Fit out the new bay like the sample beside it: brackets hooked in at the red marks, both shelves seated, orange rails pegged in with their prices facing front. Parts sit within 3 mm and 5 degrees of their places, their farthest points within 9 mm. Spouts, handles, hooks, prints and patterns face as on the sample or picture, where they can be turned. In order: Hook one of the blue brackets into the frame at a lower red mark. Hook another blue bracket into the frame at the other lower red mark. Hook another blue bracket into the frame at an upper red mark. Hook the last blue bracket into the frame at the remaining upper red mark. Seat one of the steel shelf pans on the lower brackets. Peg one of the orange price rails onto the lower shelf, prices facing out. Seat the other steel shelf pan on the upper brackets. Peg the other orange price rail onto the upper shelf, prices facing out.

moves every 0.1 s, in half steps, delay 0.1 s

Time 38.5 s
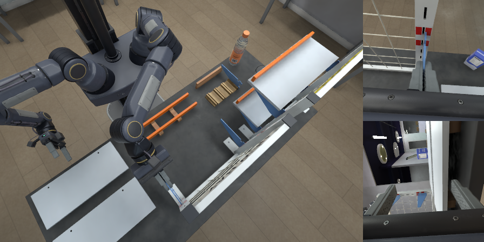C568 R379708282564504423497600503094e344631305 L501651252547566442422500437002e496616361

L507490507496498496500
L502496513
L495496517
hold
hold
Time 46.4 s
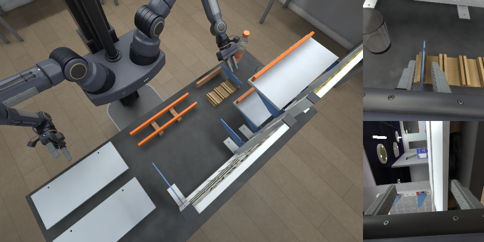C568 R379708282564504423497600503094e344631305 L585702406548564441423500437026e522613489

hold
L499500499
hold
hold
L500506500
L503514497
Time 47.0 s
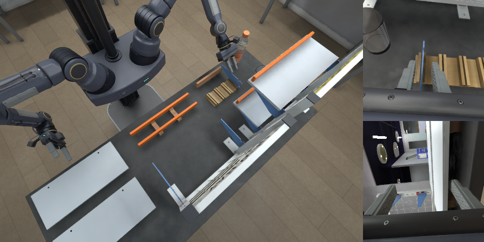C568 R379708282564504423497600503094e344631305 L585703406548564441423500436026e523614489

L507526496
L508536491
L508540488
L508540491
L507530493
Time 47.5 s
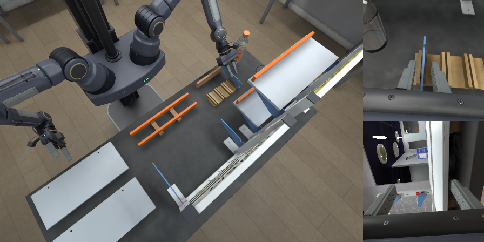C568 R380708282564504423497600503094e344631305 L587711404548564441423500437026e528621489

L504522496
hold
hold
hold
L499500499500500500474
hold
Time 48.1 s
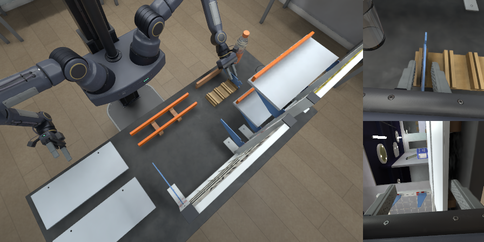C568 R379708282564504423497600503094e344631305 L588715403549564441423500436026e530625489

hold
hold
hold
hold
L499492501
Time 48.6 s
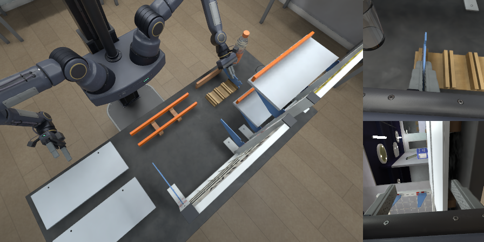C568 R380708282564504423497600503094e344631305 L588715403549564441423500436003e531625489

L499482501
L499462501
L500438500
L490420490499500499500
L474414472
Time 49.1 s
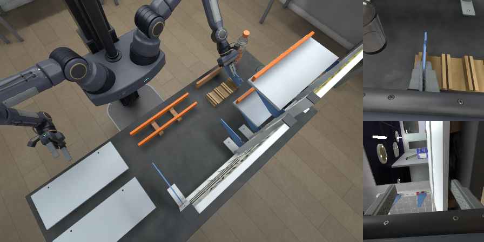C568 R380708282564504423497600503094e344631305 L588708403549564441423500436002e528618487

L458422454
L444432436
L437440430
L436444428
L434444430
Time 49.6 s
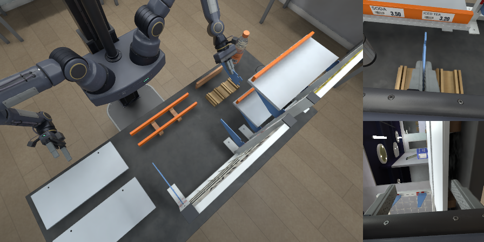C568 R379708282564504423497600503094e344631305 L577689390549564441423500436002e522599477

L433442428
L434442427
L439444428500500500500
L446444427
L457440421
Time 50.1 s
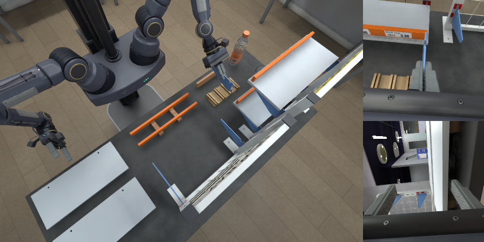C568 R379708282564504423497600503094e344631305 L561675372549564441423500436002e512582459

L475442416
L490442408
L506446404
L521448405e558526462
L531452409
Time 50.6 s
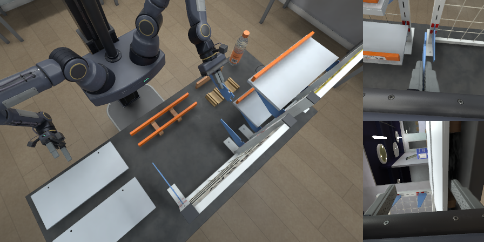C568 R379708282564504423497600503094e344631305 L556659347549564441423500436002e515580445

L536452410
L537458411
L540466417
L543478428
L544488439
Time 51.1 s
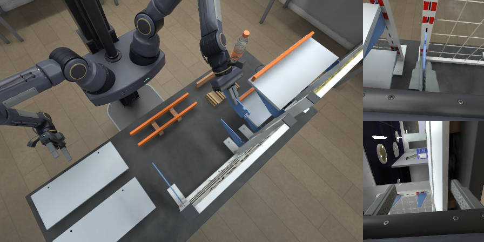C568 R379708282564504423497600503094e344631305 L565650325549565441423500436002e527588434

L540496449
L529500467
L518500481
hold
L501496501
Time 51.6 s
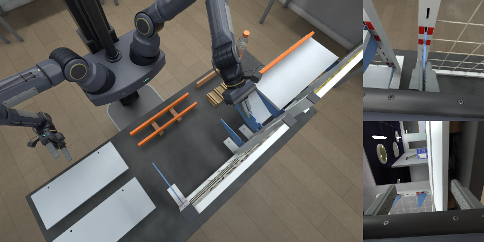C568 R379708282564504423497600503094e344631305 L573649313549564441423500436002e534595424

hold
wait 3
L500496503
hold
hold
hold
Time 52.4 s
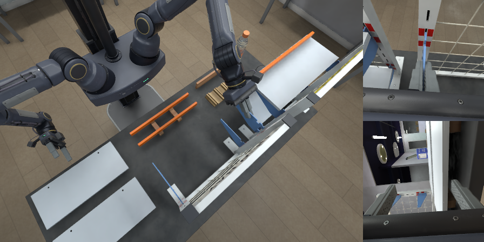C568 R379708282564504423497600503094e344631305 L573649313549564441423500436002e534595424

L501500501
L503500500
L504500498
L503498497
L501500496
L498498496
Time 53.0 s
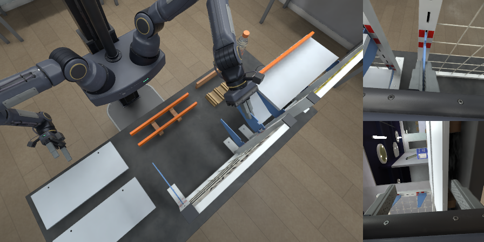C568 R379708282564504423497600503094e344631305 L574649312549564441423500436002e534596423

L503498494
L508498494
L510498493
L508498494
L506502497
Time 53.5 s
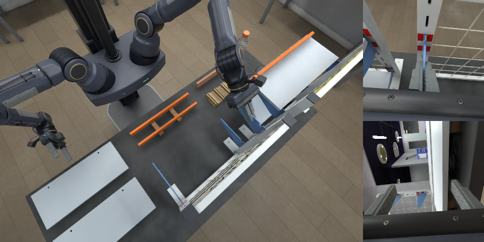C568 R379708282564504423497600503094e344631305 L576649310549564441423500436002e535597421

L501506501
L500512503
L499514504
L497510506
hold
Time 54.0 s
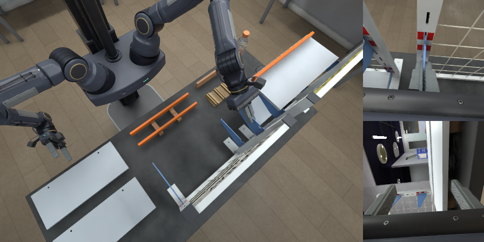C568 R379708282564504423497600503094e344631305 L576652310549564441423500436002e536598420

L496500507501500501500
hold
hold
L497500506501500501524
hold
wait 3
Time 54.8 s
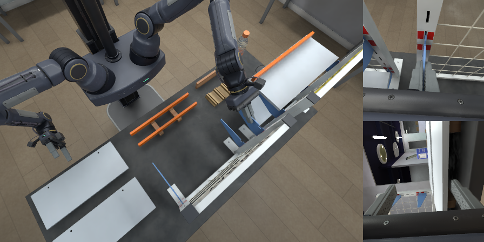C568 R379708282564504423497600503094e344631305 L576652310549564441423500436012e536598421

L500498506
hold
R504504496e496500502 L496488507
R512510487e493506504 L492474512
R521518475500502500500e493510502 L485452522
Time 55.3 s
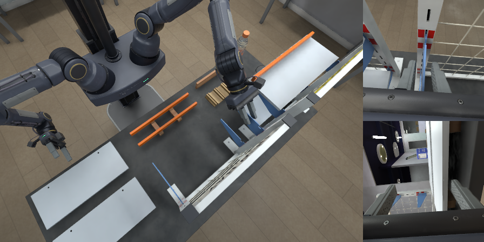C568 R380709281564504423497600503094e343631306 L575651311549564441423500436026e535597422

R532522464e505516491 L478438532
R538514454 L468444555
R545506446 L457464578
R545498446 L453488596
R544498451 L452506603
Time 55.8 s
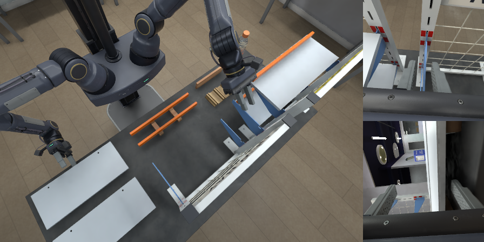C568 R388712271563504423498600503094e346633303 L569640321549564441423500436026e528589433

R534498461 L451516607
R522496474501500501460 L451516605
R510498490501500501460 L453516599501502501500
R501498499500500500460 L459518590501506501500
L469514567
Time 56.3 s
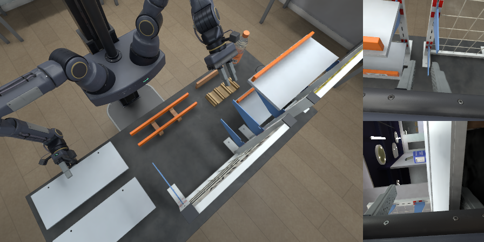C568 R396712262563505423497600503094e351632300 L557642347548564441423500437026e504576450

L487506534
R501498501500500500460
R501498501500500500460 Le511500505
R501496501500500500460
R500498503500500500460
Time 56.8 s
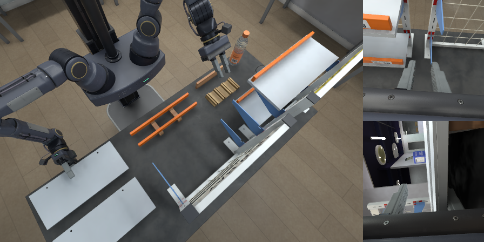C568 R395712262563504423497600504055e351632300 L553644356547565440421500438026e491572453

R500498503500500500460
R500498503500500500460
R500496503500500500471
Le506504505
hold
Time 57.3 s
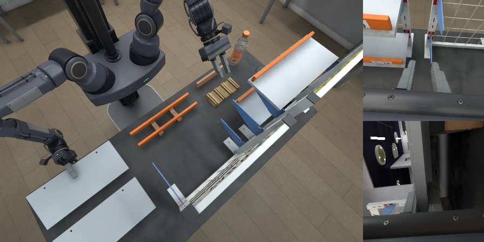C568 R396713262563505423497600504012e351632300 L553644355547565440421500438026e492572453

hold
hold
hold
hold
Le507502504
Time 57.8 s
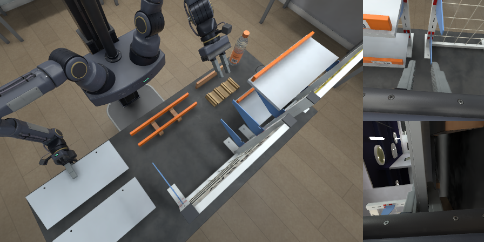C568 R396713262563505423497600504012e351632300 L553644355547565440421500438026e493573454

hold
hold
hold
hold
Le507504504
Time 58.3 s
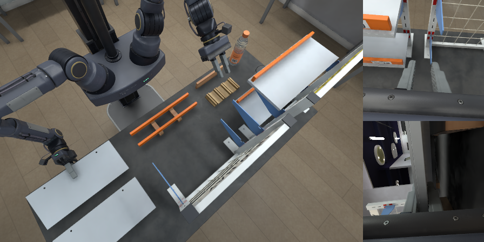C568 R396713262563505423497600504012e351632300 L553644355547565440421500438026e494573454

hold
hold
hold
Le507504504
hold
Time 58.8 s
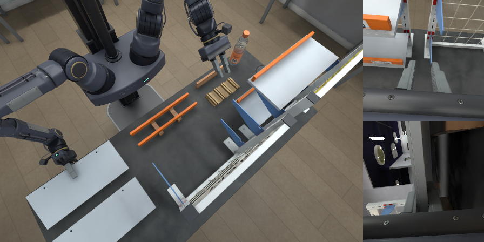C568 R396713262563505423497600504012e351632300 L553644355547565440421500438026e495574455

hold
Le510504507
L495508514504506498510e520514522
L484532537510524498500e541534561
L482554557514538500500e563562590
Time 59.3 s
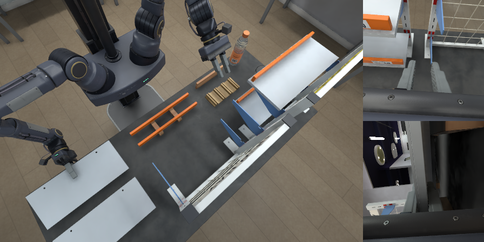C568 R396713262563505423497600504012e351632300 L552646357545566440419502441027e499577461

L484564551516546498500e582576585
L490566534518550498500e594588567
L495564520518550498500e596592544
R499494501 L498566517520552499500e593600533
R499482501 L499564518521552498500
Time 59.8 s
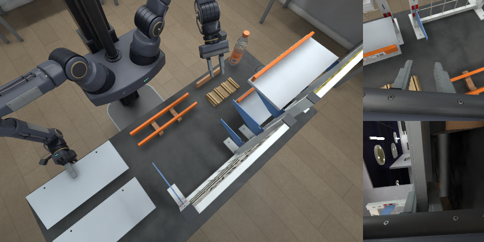C568 R396713262563505423497600504012e351632300 L549662366520575437402509480036e522600477

R500464503 L499564518520552497500
R504440504 L499562518518552498500
R509418508 L501564520518552498500
R522398515 L502564521520552497500
R542400523 L502562521520550497500
